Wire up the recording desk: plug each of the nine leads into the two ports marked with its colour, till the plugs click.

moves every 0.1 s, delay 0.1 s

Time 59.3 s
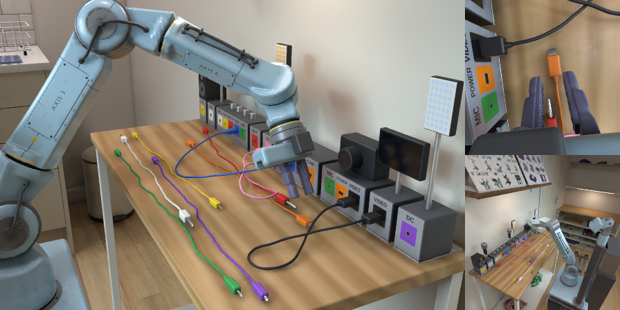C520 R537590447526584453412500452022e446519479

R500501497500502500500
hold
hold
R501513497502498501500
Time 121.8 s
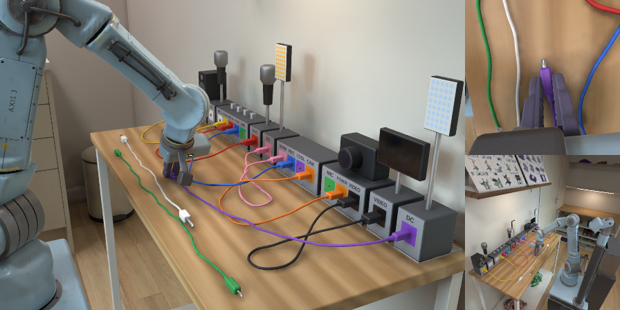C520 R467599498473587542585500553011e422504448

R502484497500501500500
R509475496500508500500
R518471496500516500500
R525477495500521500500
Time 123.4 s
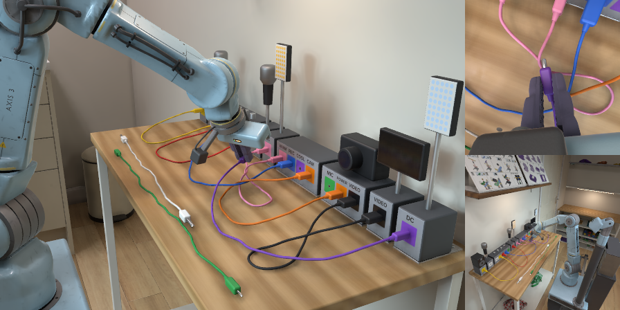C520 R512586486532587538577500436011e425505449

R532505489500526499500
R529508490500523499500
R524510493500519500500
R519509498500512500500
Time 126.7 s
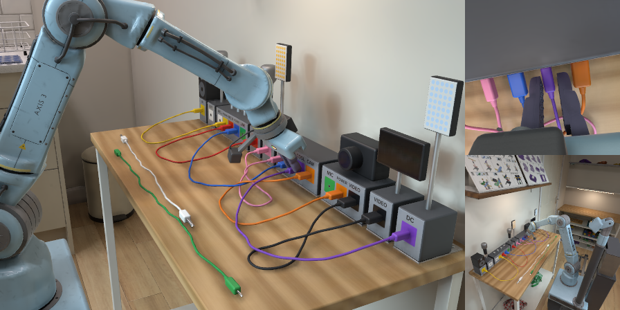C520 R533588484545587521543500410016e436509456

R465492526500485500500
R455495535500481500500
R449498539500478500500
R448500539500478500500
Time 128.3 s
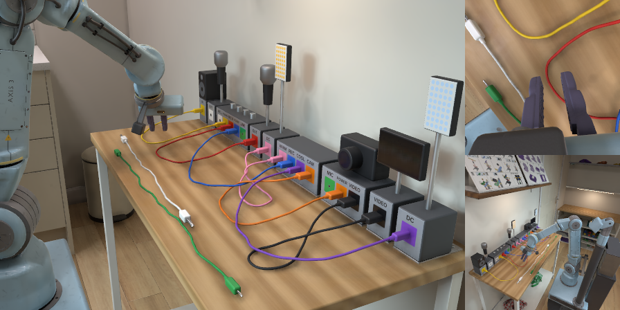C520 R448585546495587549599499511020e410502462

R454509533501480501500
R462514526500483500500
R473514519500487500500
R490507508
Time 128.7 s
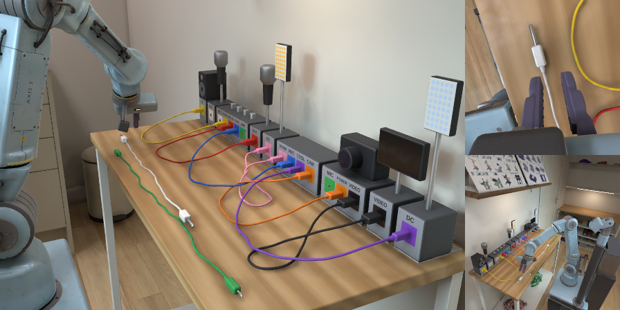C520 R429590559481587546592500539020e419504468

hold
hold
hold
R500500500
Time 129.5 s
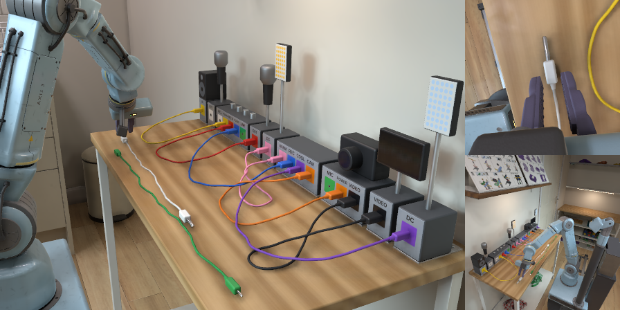C520 R427596561479586546591500541020e423506471

R499513502501499500480
R500506500
hold
hold
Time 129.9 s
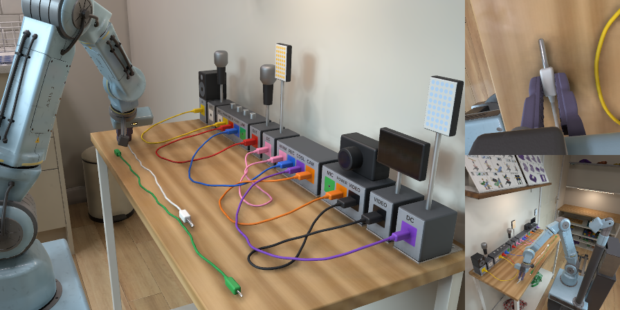C520 R427599562479586546591500542013e426507472

hold
hold
R500498500
R500492499
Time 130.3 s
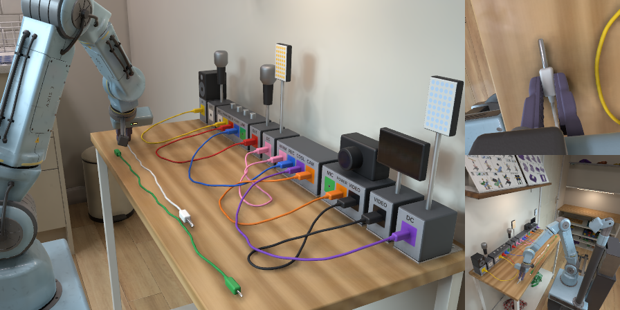C520 R427599562479586546591500542013e425507472

R502484498500502500500
R508477503500508500500
R515474509500516500500
R521479514500523500500
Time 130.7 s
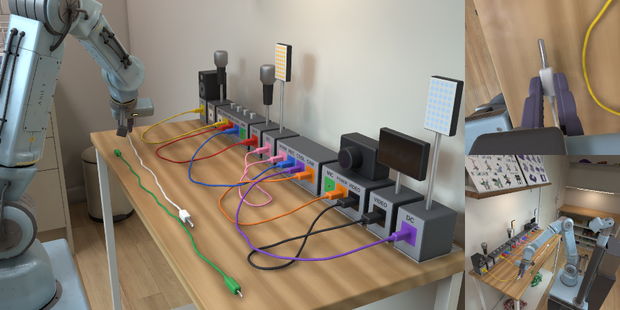C520 R430590563485586549595500530013e419505470

R526487517500526500500
R528494519500527500500
R528498518500528500500
R528499517500528500500
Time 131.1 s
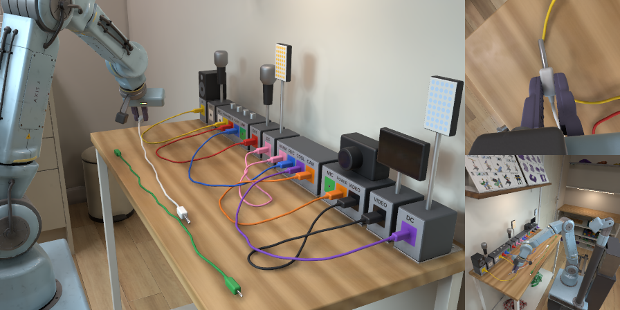C520 R442587571504586550600500491013e416505475

R528500517500529500500
R528500516500528500500
R528500516500528500500
R529500516500529500500
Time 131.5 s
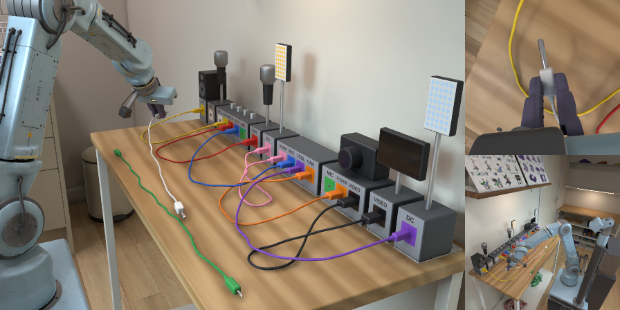C520 R454587578524586544587501451013e414508486

R527501516500528500500
R527502516500528500500
R526505516500528500500
R524507514500525500500
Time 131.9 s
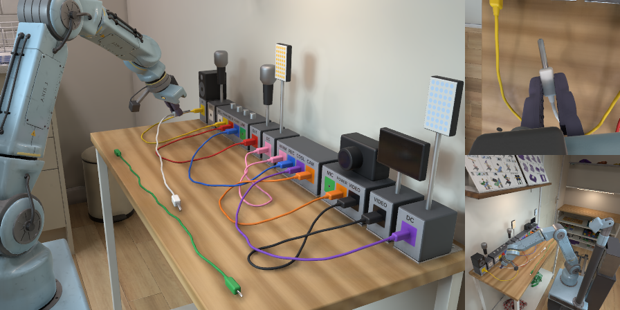C520 R465588586540587530560500420013e413514500

R521509512500520500500
R516508509500511500500
R512507506500504500500
R507504502
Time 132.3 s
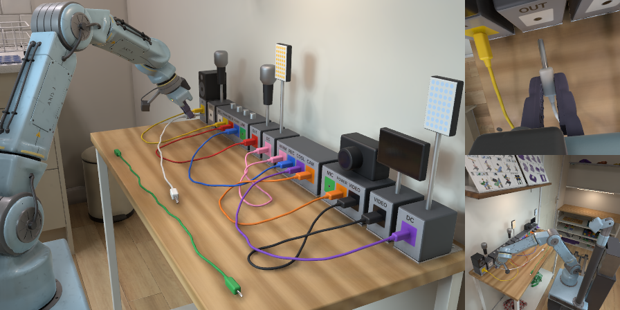C520 R472591590545587521543500410013e415520509

R502501501
hold
hold
R501500500
R503501501
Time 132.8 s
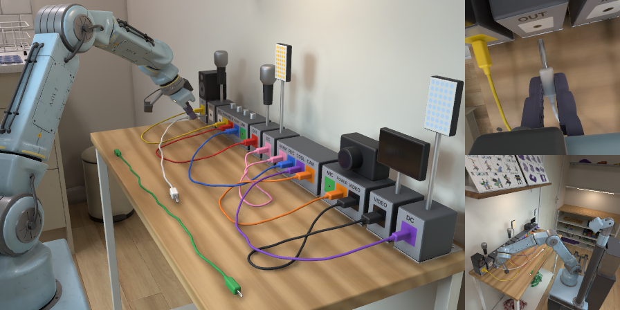C520 R473592590545587522543500410013e415521509

R506502503500501499500
R507501504
R508500504
R511499505
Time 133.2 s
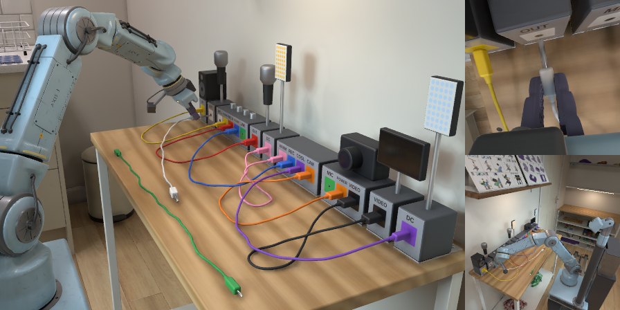C520 R476592591546586521542500409013e416522511

R514501507
R516501507
R516501507
R518503508
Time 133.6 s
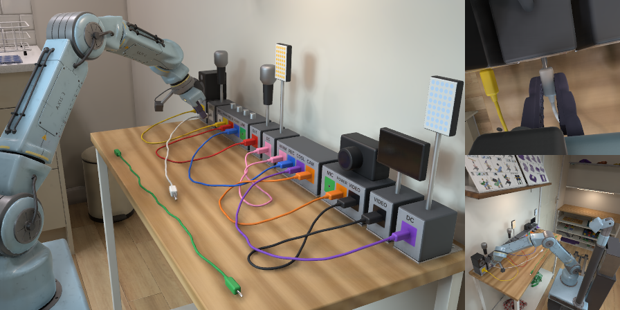C520 R481592594546587521542500409013e420526514

R520504509
R515504506
hold
R508502503
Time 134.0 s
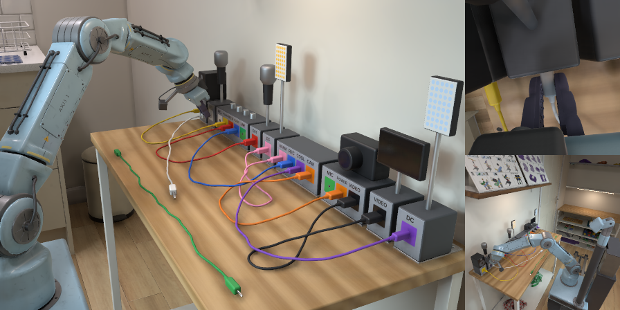C520 R483592595544587520542499409013e422527515

R502501501
R501500500
hold
hold
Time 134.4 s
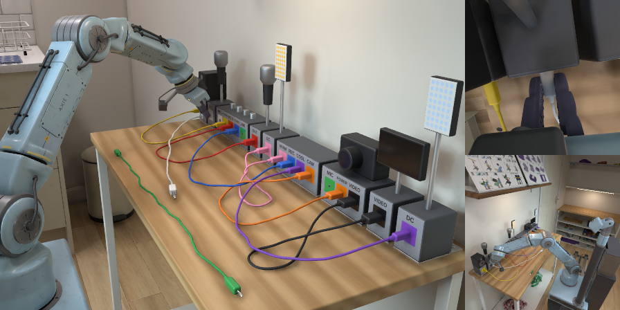C520 R483592595545587521542500409013e421526514

R502500500500500499510
R501500500500500499505
hold
hold
hold
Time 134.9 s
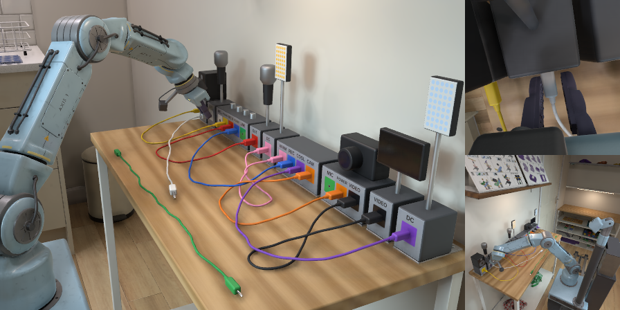C520 R483592595546586521543500409018e421526514

hold
R499496499
R495489498
R494485489500504500503
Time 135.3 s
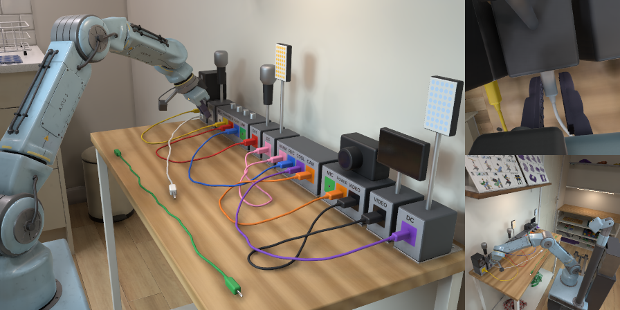C520 R482590595546586521542500409018e420525513

R495487476501511500500
R498491461500518500500
R497494451500523500500
R497497443500526499500
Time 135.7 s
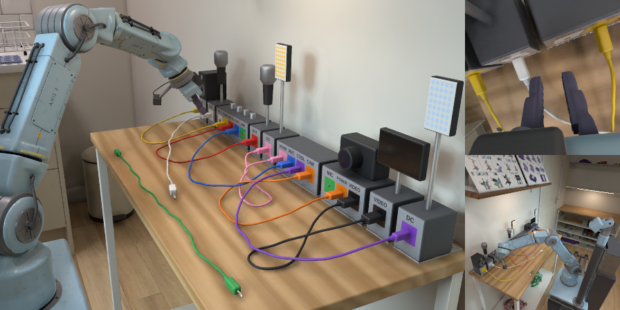C520 R481586580550586510520500402021e414519506

R496499442500526499500
R496501443499526500500
R496501441499526500500
R496500442499526500500
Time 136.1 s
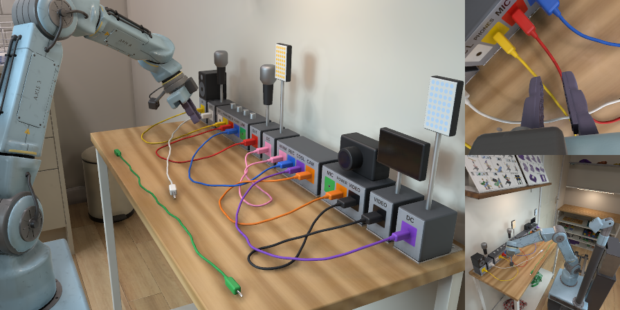C520 R479585555551585491482500402021e408512497

R495500441500527500500
R495501444500526500500
R495501443499526500500
R495501442499526500500
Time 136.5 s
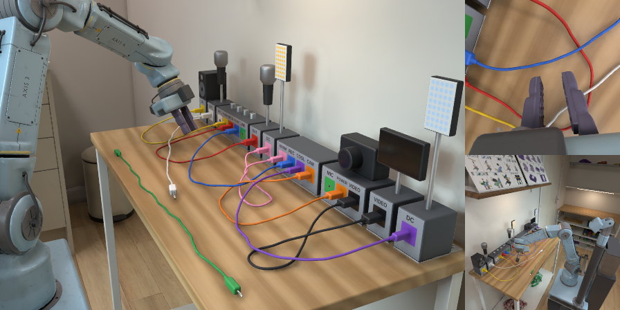C520 R478585529544585472445501416021e405507488

R495500443499526500500
R494500442499527500500
R494500443499526500500
R494502444499526500500
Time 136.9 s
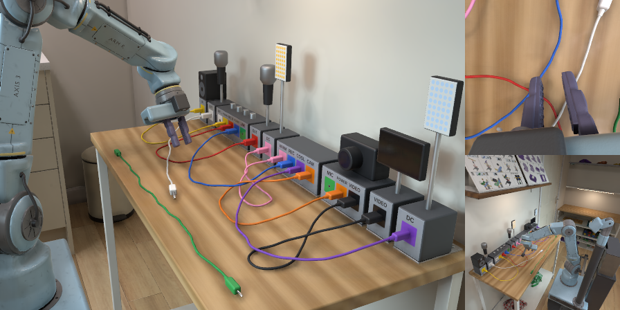C520 R476585504530585457418501443021e405504478

R494505444499526500500
R494509449499524501500
R495514458499521501500e503500498
R497513473499515500500e503502504
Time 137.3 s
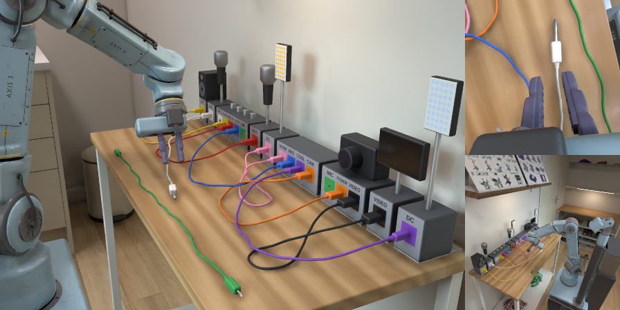C520 R474589483513585448403500476021e406503473

R498506488e501501503
R499501497500502500500
R500500501
hold
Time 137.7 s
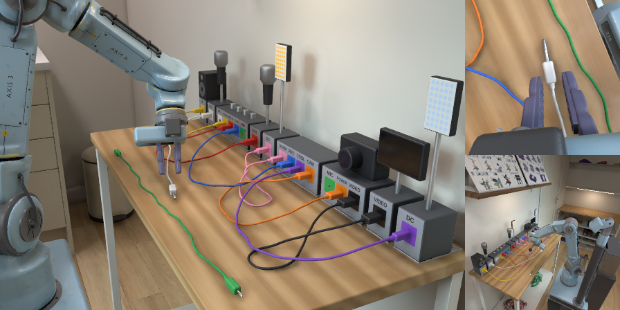C520 R473591480510584447402500482021e407503474

R501507499501499500500
R502518496503498500500
R502522495503498500500
R500517497
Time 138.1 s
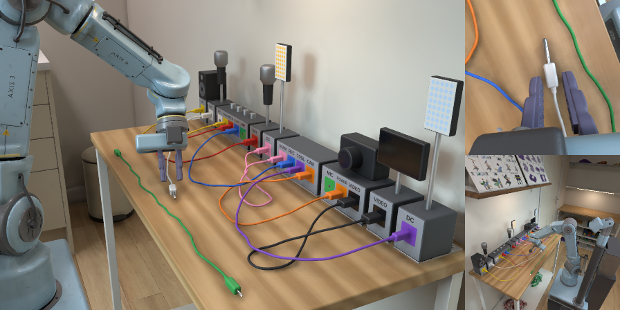C520 R474597478511586450402501480021e408504476

R499510500501499501479
hold
R500500500500500500500
hold
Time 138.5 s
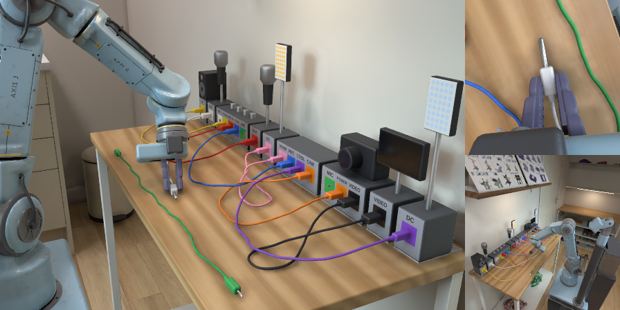C520 R474599478510586450402500479013e409505477

hold
hold
R500496501
R500488502
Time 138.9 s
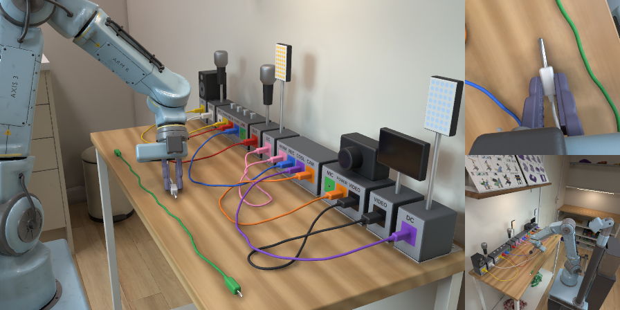C520 R474598478511586450402500479013e409504477

R501479508500496500500
R502472519500489500500
R502474530500482500500
R503482539500477500500
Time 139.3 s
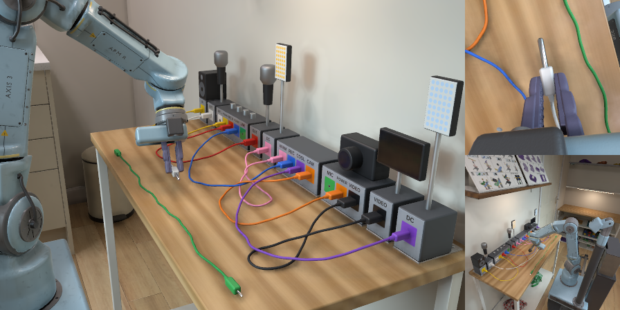C520 R474588486518586453406500465013e405503471

R504491544500475500500
R505496546500475499500
R504499546500475499500
R503500546500474500500
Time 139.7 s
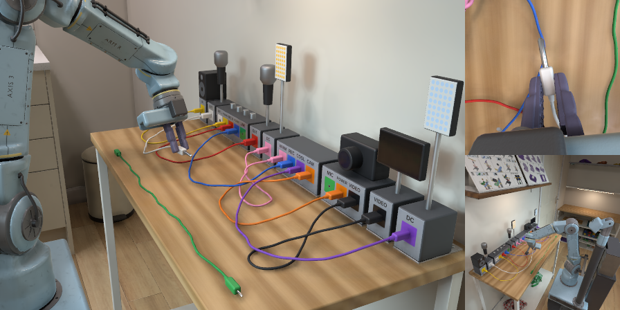C520 R476586506534586462426500433013e404504476

R504500546500474500500
R504500546501475500500
R503500547501475500500
R503499546500475500500
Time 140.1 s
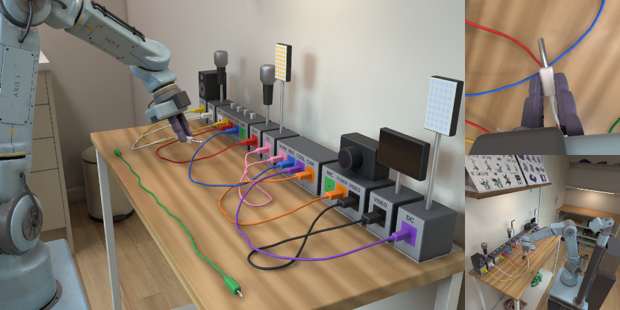C520 R477586526545586478457500410013e404505482

R503500546500474500500
R503500547501474500500
R502500547501474500500
R502499548500474500500
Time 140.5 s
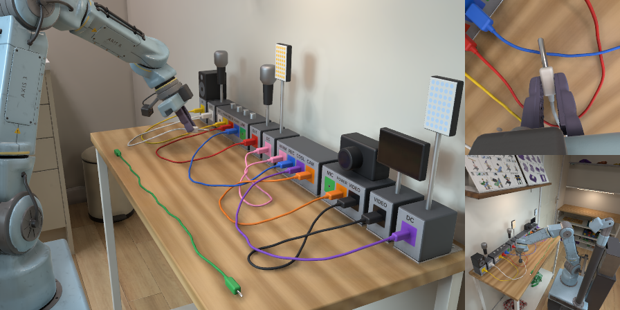C520 R478586547550586497494500400013e406508488

R502501546500475500500
R501503547501475500500
R501507544501477500500
R501510539501479500500
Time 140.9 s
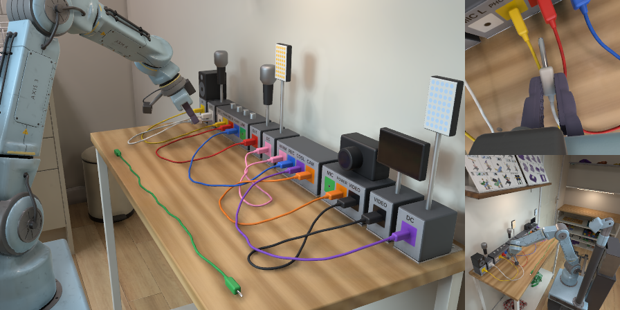C520 R478587567548587515531500405013e411512495

R504511529500485500500
R508509516
R508506507
R504502501501500500500
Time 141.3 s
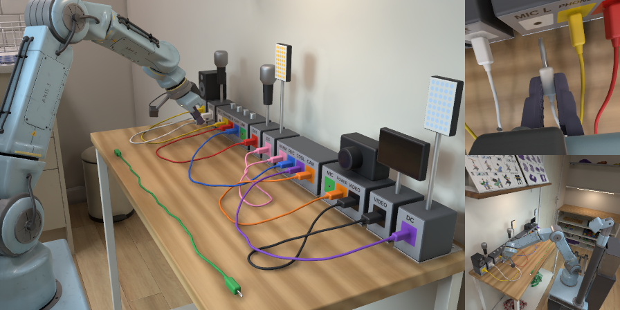C520 R480591575545587521543499410013e415515500

hold
hold
hold
R503501501
R505502502
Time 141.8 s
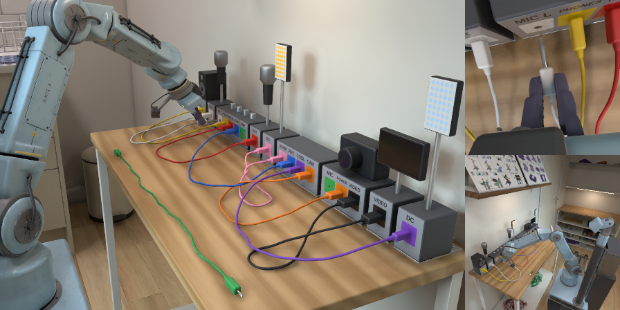C520 R480591575545586522543500410013e416515500

R507502503
R508500504
R512500505
R514500507
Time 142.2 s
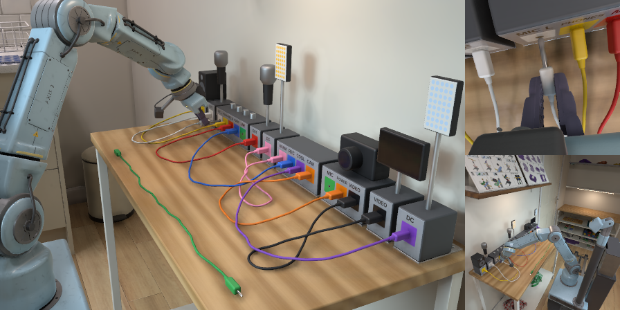C520 R484592577545586522543500410013e418517502

R515501507
R516501507
R518502508
R520504509
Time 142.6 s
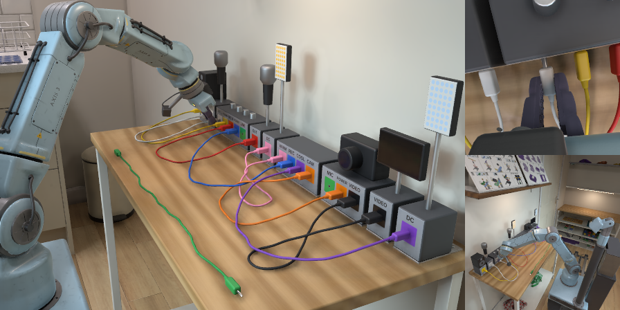C520 R489592579545587521542500409013e422520505

R515504506
R513504506
R507502503
R502501501
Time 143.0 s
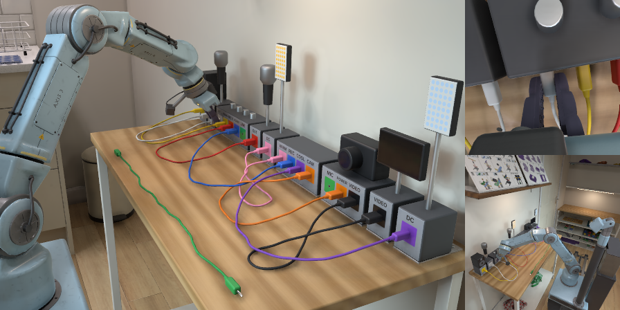C520 R490592580543588520542500409013e423521506

R501500500
hold
hold
R501500500500499498510
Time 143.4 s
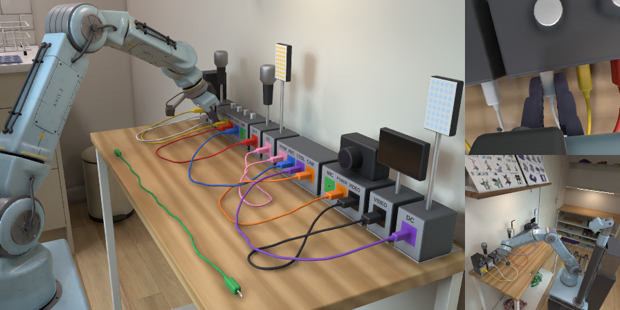C520 R490592580544587521543500410013e422520505

R501500500500499498505
hold
hold
R499496499
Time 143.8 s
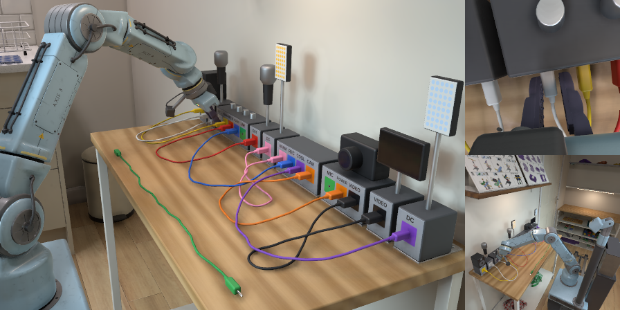C520 R490592580546586522543500410018e421520505

R496489498
R490485494500496500500
R483487489500489500500
R477491484500483500500
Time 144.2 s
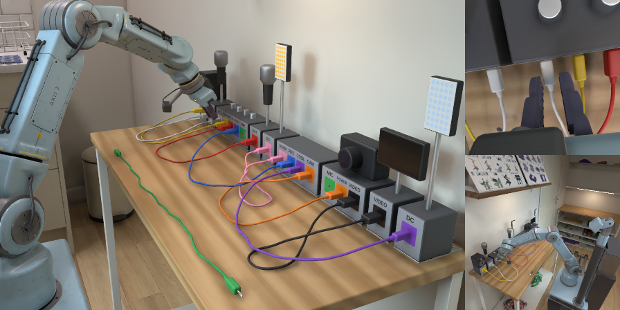C520 R486587577544586525550500413018e419516500

R471494480500478501500
R468496477500475501500
R467499476499474500500
R466500476499474500500
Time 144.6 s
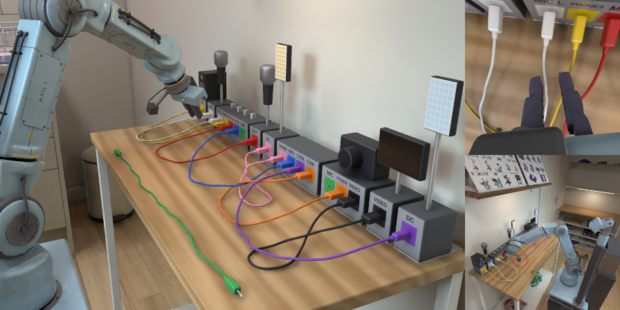C520 R473585567532587538577500436018e417508483

R466501476499475500500
R467501475500474500500
R466501476500474501500
R467501476499475501500
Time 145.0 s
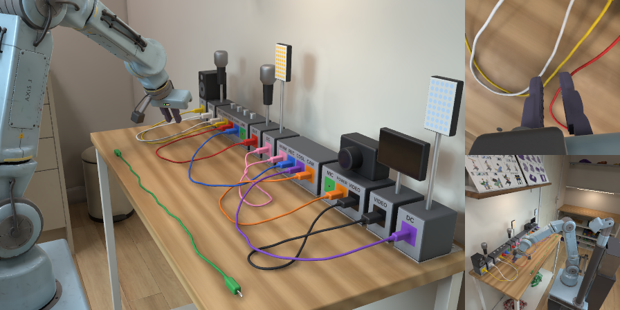C520 R459585557516587547595500469018e412503470

R466500475499474500500
R466500475499474500500
R467501475499474500500
R467503475499474500500
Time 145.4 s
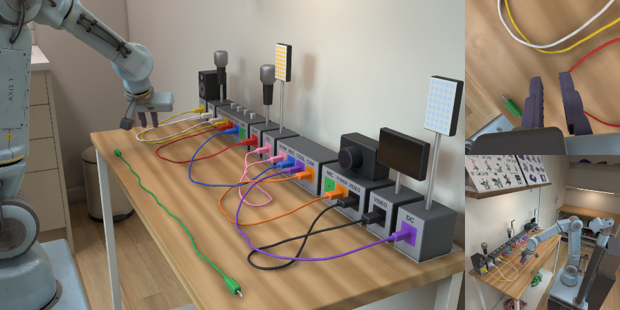C520 R444585545498587549600499506018e404501461

R467505474499475501500
R470509475499476501500
R476514480500479500500
R484514486500485500500
